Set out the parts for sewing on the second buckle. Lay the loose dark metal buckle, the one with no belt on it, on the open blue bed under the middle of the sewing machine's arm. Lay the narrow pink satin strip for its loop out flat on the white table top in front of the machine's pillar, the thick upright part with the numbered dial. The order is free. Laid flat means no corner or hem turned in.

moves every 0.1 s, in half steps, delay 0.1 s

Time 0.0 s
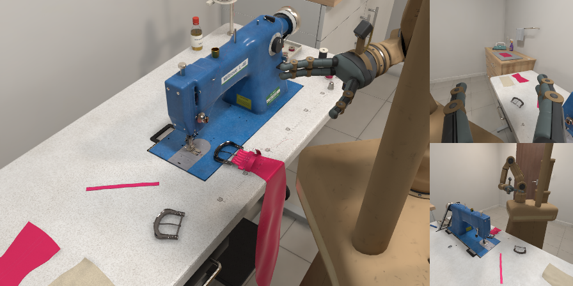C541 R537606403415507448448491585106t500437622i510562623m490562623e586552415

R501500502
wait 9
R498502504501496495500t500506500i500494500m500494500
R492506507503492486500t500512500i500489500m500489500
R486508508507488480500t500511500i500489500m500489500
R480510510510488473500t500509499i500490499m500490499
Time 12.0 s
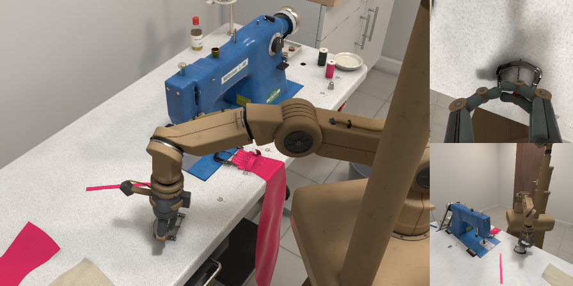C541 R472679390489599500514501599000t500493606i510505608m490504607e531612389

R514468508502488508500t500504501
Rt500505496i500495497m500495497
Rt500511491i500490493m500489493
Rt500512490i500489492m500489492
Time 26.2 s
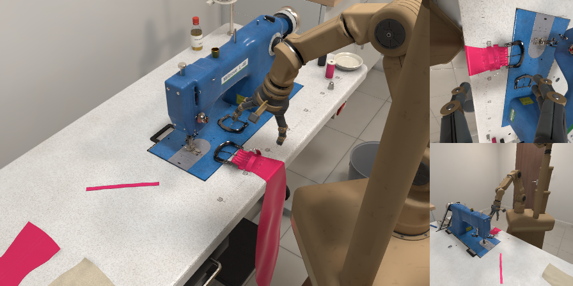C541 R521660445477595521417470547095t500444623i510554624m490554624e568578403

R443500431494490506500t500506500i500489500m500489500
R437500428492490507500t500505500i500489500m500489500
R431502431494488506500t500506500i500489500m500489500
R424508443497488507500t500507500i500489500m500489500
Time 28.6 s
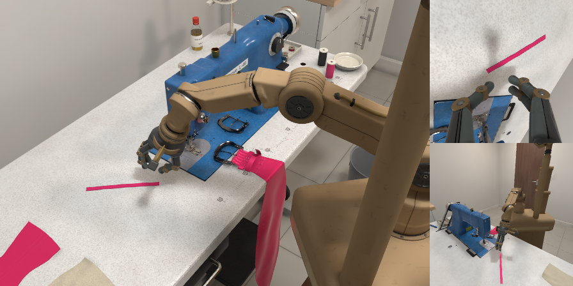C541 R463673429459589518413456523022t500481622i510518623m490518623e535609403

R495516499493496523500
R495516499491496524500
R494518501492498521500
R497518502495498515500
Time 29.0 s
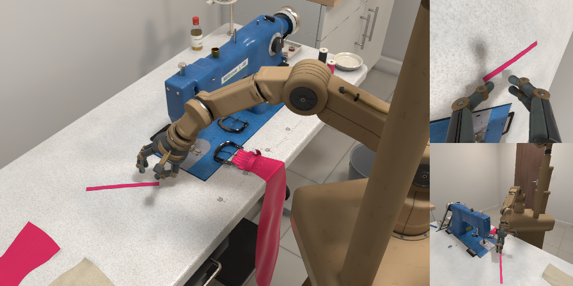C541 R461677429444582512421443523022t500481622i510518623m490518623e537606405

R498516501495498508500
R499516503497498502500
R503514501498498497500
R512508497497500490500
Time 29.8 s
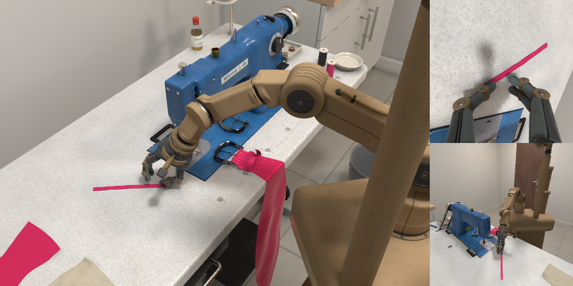C541 R465682427453588507416453528019t500484621i510518623m490518623e537608406

R541506490494508466500t500495502
R541506490496508465500t500494502
R541506490496510465500t500493502
R541508490497510467500
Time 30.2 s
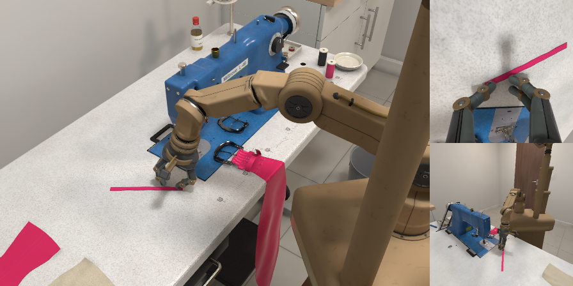C541 R474682425477597506409476534019t500484621i510518623m490518623e535610405

R539508491498508469500t500492502
R534508491498508473500t500492503
R526508494498506480500
R515506498498502489500
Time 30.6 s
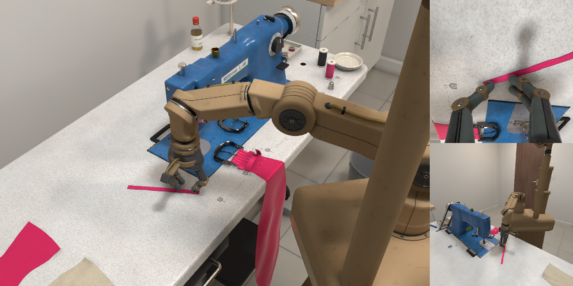C541 R482683423498600506409496541021t500482622i510518623m490518623e533616404

R507506500
hold
Ri500501501
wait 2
R501506502500502500500t500504500i500496500m500496500
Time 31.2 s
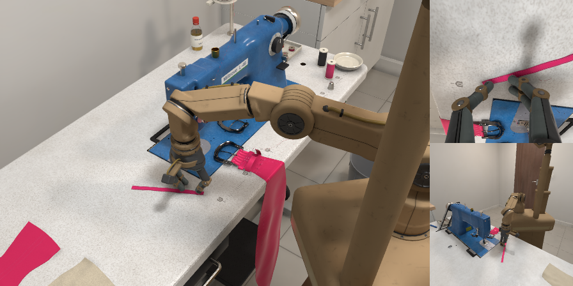C541 R483683423501600505409499541022t500481623i510517623m490518623e533618404

R501506502500506500500t500506500
R503506501500510500500i500496500m500495500
R503506501500514500500t500506500i500496500m500495500
R501506502501518502500t500505500i500497501m500495500
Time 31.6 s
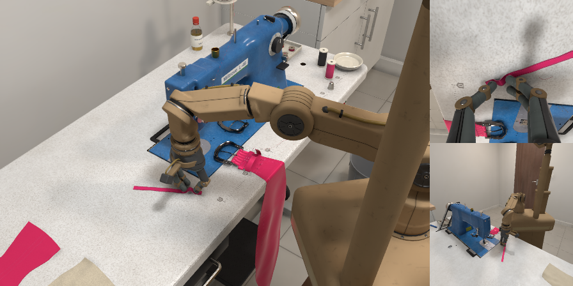C541 R483683423502600505411499546012t500486622i510512622m490513623e533618404

R501506502501522502500t500504500i500497501m500495500
R502506499501530502500t500504500i500497501m500495500
R502506499501536502500t500504501i500497501m500495500
R503506501499542503500t500503501i500497501m500495500
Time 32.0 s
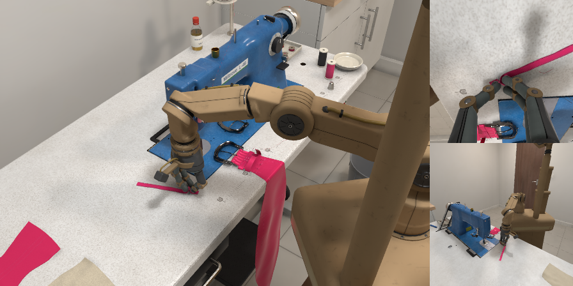C541 R483683422502600505423498563000t500493621i510507622m490508623e533618404

R504506500498544501500t500503501i500497501m500495500
R503506501500530500500t500504501i500496501m500495500
R503504501t500504500i500501500m500495500
R503498501501502502500t500503499i500498499m500497499
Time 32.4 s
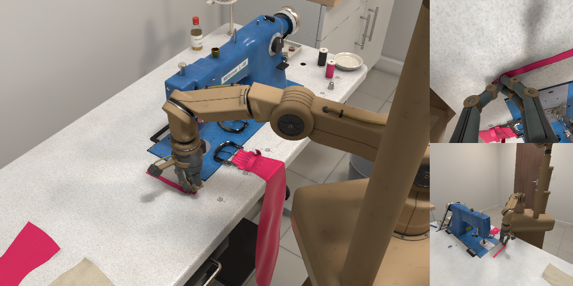C541 R483683422502600505441497581000t500496623i510505624m490504624e532618404

R501490502500500504500t500505497i500495498m500495498
R504478500501500509500
R508470498502502511500t500505498
R510470497499502514500
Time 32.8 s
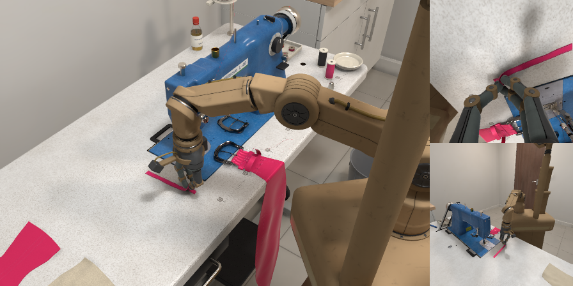C541 R483680422498600506441494581000t500496623i510506623m490502624e534612403

R510474497499502517500
R510480497499504514500
R508486498499504510500
R506492499
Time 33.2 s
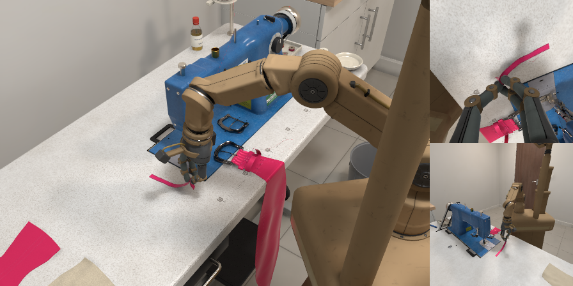C541 R485674421486599505444488582000t500496623i510506624m490502624e540600402

hold
hold
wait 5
R507488500500504504500
R514474496501508509500
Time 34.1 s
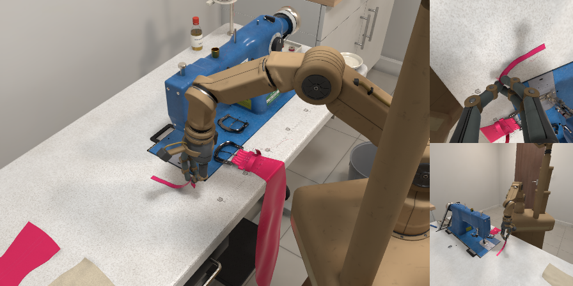C541 R485674421486599505445488582000t500496623i510506624m490502624e541598402

R523462491499512510500
R529450490500516512500
R534436491499522514500
R536426495497530514500
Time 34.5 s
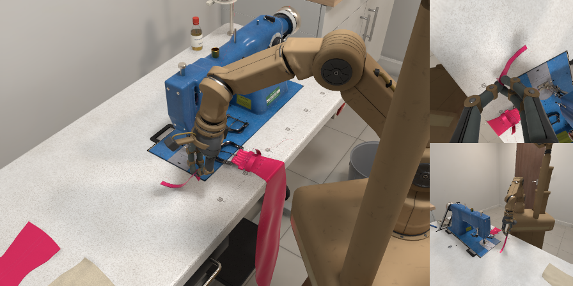C541 R489665419478597507454483587000t500496623i510506624m490502624e548589400

R538420501493540511500
R538420510489546509500
R541428522490550506500
R543438533489552504500
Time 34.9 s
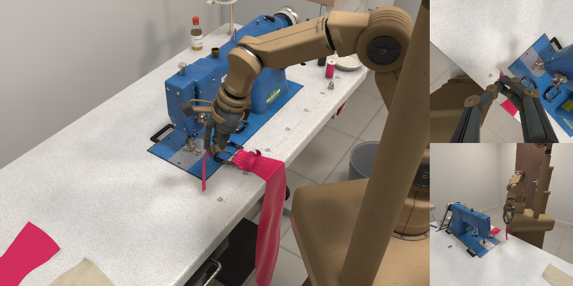C541 R497648419471595510482484597000t500496623i510506624m490502624e562579396

R548452546490552503500
R554466559492552502500
R559476567492554502500
R562484573494554501500
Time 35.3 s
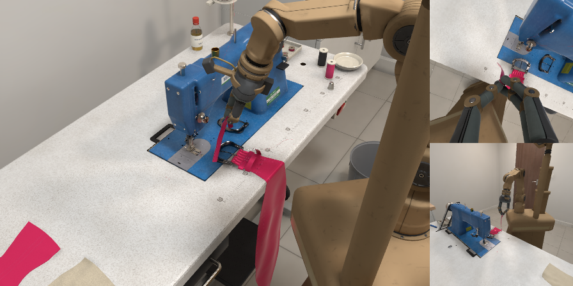C541 R508637429472595514522492597000t500496623i510506624m490502624e570575396

R565492578497552502500
R567496581497552502500
R568498583497552502500
R568502583498548501500
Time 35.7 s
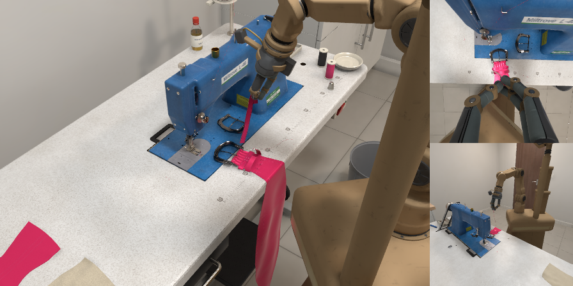C541 R521634445476595520559498581000t500496623i510506624m490502624e574575398

R570508582498546501500
R570510582499546503500
R570510582501546502500
R570510582501546502500
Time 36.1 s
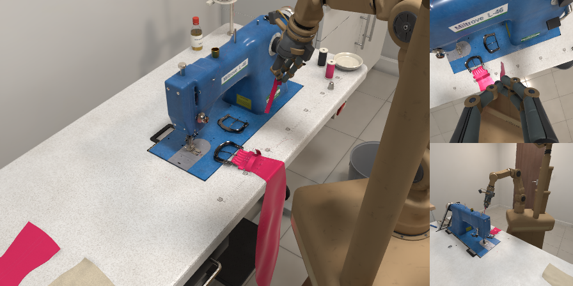C541 R536636463481595525583502555000t500496623i510506624m490502624e576576404

R568512583502544503500
R566514580503542505500
R560516569502536503500
R553518562504530502500
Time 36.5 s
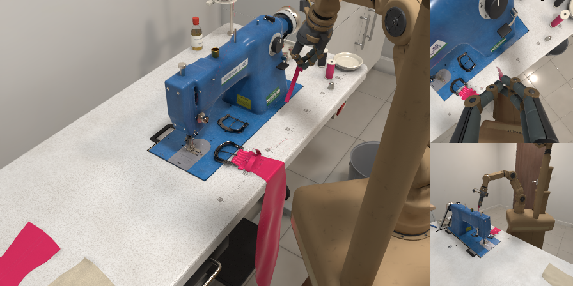C541 R551638481487594530597505525000t500496623i510506624m490502624e577580414

R548522557504526502500
R546524554503522501500
R544528551503520501500
R540532548504518502500
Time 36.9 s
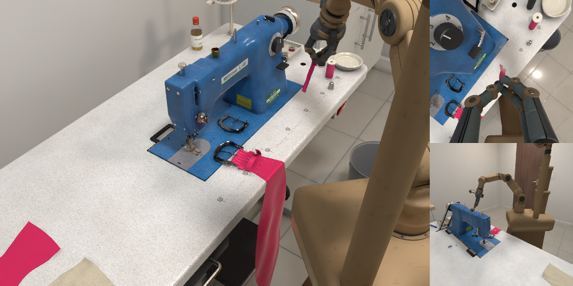C541 R561643493491594533600507505000t500496623i510506624m490502624e578585422

R528536535502518503500
R514540515501514502500
R492534491501508502500
R475528470499502503500
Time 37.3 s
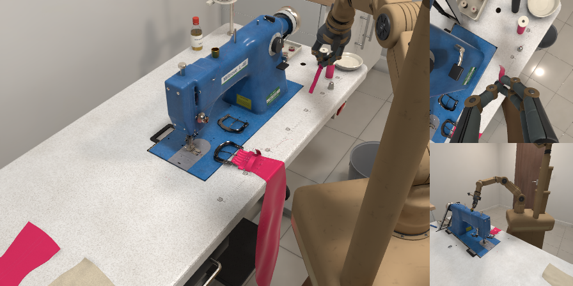C541 R567651500494593535599509493000t500496623i510506624m490502624e580591428

R471524464498500504500
R471526464495498503500
R471528464494498501500
R471530466494498501500
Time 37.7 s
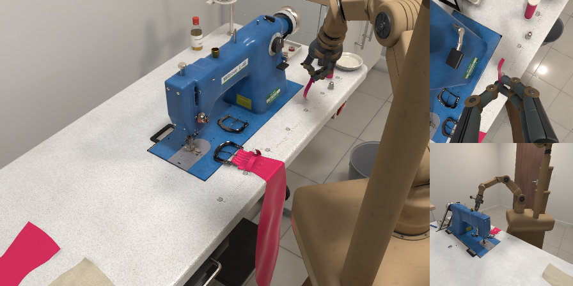C541 R561657493492594534599511492000t500496623i510506624m490502624e577587424

R472532468491496501500
R472534468488496500500
R473536470488496500500
R474536469487496498500
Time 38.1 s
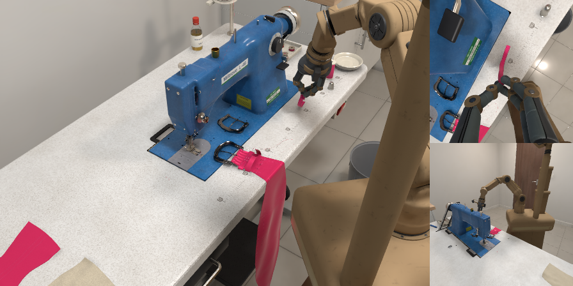C541 R554664485492596528599511493000t500496623i510506624m490502624e574587424

R476534472486494497500
R477532474485492495500
R480532475482492492500
R481532476479492492500
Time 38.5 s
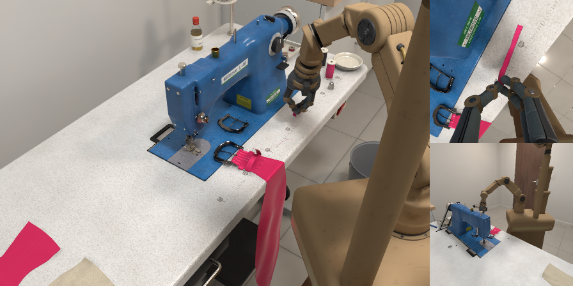C541 R548672478494598518600507497000t500496623i510506624m490502624e570590425

R484530481482492492500
R490526487484494493500
R496522493488494495500
R500520500489494497500
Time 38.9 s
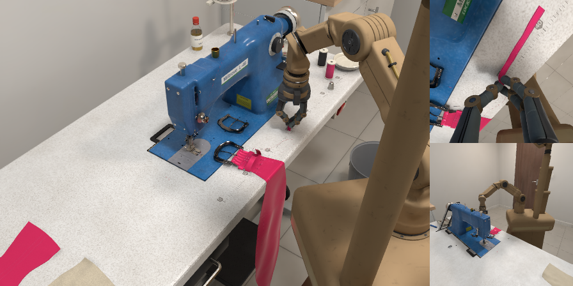C541 R545679474500600503600500502000t500496623i510506624m490502624e566597429

R502520503492494498500
R504518502493494497500
R503510501
hold
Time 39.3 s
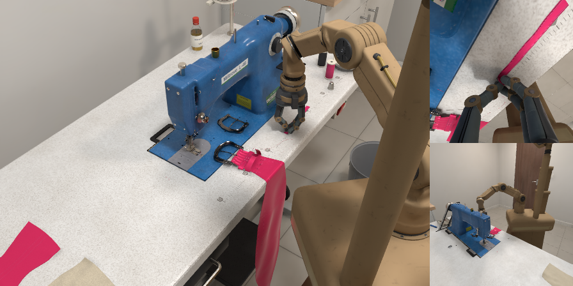C541 R545683473503600496600498507000t500496623i510506623m490502624e564603433

hold
R501506502498500501500
Rm500497498
R503506501500490500500t500499499i500500499m500502499
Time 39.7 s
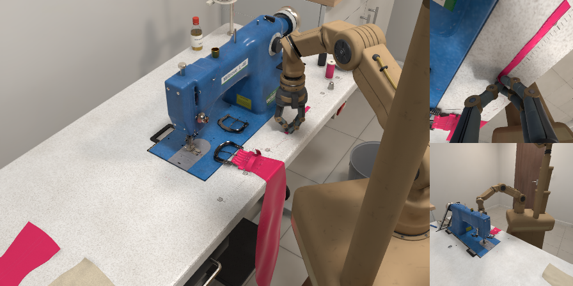C541 R545683474502600496600498507000t500496623i510506623m490502624e564603433

R503506501500478500500t500489500i500509500m500512500
R503506501498470501500t500483500i500515500m500517500
R504504502498462501500t500482500i500516500m500516500
R504504502498460501500t500483501i500515501
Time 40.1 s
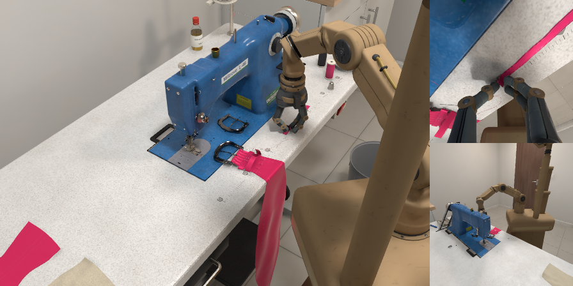C541 R545683473503600496597498525012t500487621i510513622m490514623e564603433

R503504501498464501500t500487501i500511501
R503504501498470501500t500490500i500508501
R501504502500476500500t500493500
R501504502500482500500t500501500i500501500m500498499
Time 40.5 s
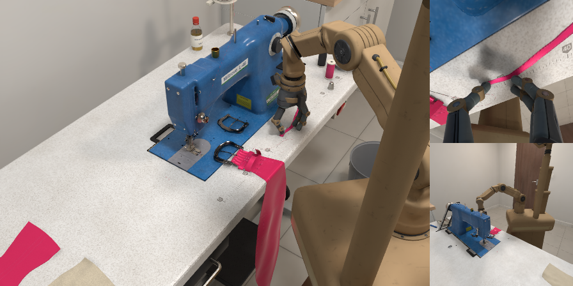C541 R545683474504600496587499549032t500475621i510522622m490521623e564603433

R503504501498486501500t500505500i500498500m500497499
R503504501498490501500
R503502501501494502500
R503494501504498502500t500502500
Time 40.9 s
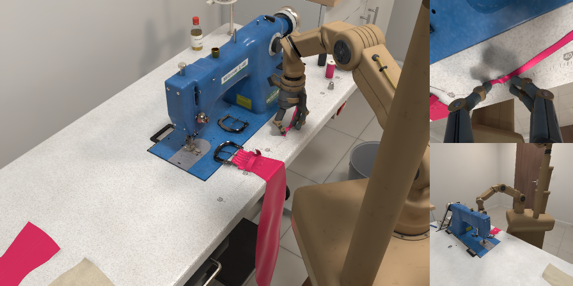C541 R545683474504600496582499557027t500478621i510521622m490519622e564604433

R503484501507502503500m500499500
R502470499512504505500t500499501i500501501m500503501
R502460496516502507500t500495501i500504501m500506501
R503454489515502510500t500490501i500509501m500511501
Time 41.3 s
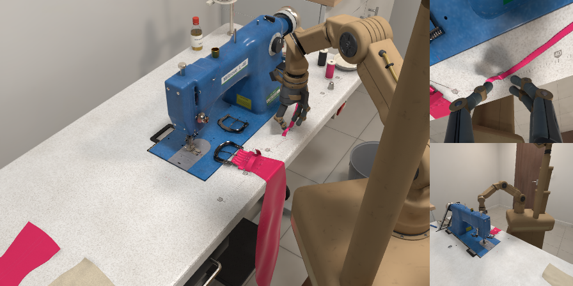C541 R545678474500600503583498556027t500479622i510521623m490519623e565598430

R504448484515500510500
R504440479515498510500t500495500
R504436475515498510500
R504442475514498508500
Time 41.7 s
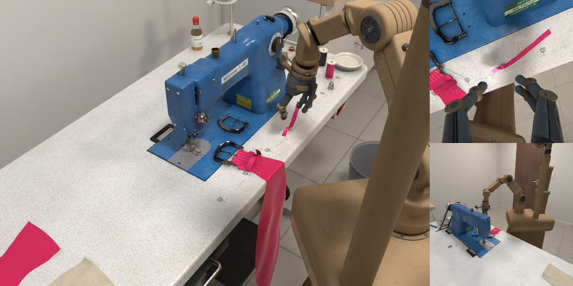C541 R546666470493598516583497556044t500470622i510529623m490529623e570586420

R504452479511496507500
R503464486508498505500
R502476492507500503500
R502488496
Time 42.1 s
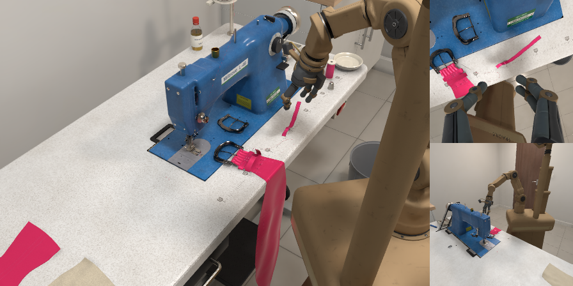C541 R546656466487596525582496557045t500470622i510529623m490529623e575578410

hold
hold
hold
hold
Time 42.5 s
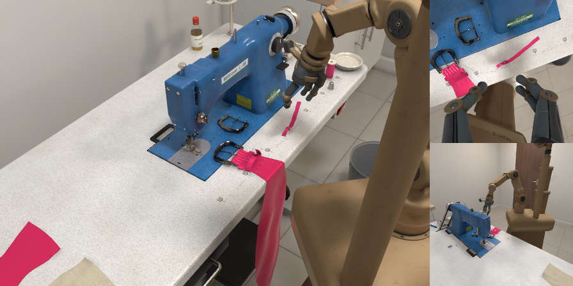C541 R546655465487596526582496557045t500470622i510529623m490529623e575578408

hold
hold
hold
hold
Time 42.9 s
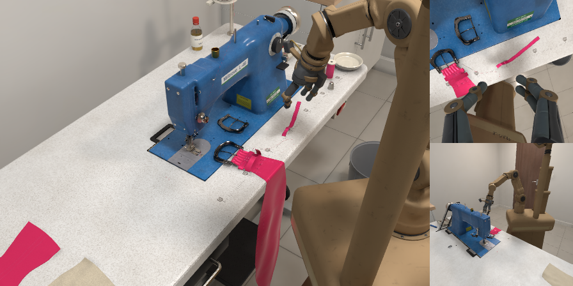C541 R546655465487596525582496557045t500470622i510529623m490529623e575578408

done
